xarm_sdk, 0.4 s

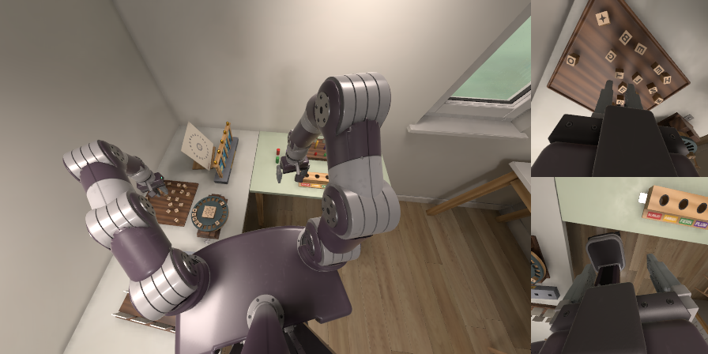R 358 -207 1009, 0 0 -100, 0 -100 0, 94. L 495 387 867, 0 0 -100, 19 -98 0, 25. Base. Camera 9 -14 1644, 50 -12 -86, -23 -97 0
right.set_servo_cartesian([357.8, -207.2, 1008.6, 180.0, 0.1, 0.0])
right.set_gripper_position(850)
left.set_servo_cartesian([495.3, 387.1, 866.8, -180.0, 0.0, 10.8])
left.set_gripper_position(226)
base.move(0.0, 0.0, 0.0)

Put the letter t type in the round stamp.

right.set_servo_cartesian([357.7, -207.5, 1008.5, 180.0, 0.1, 0.0])
left.set_servo_cartesian([499.8, 391.3, 863.6, -179.9, -0.1, 14.3])
base.move(0.0, 0.2, 0.0)
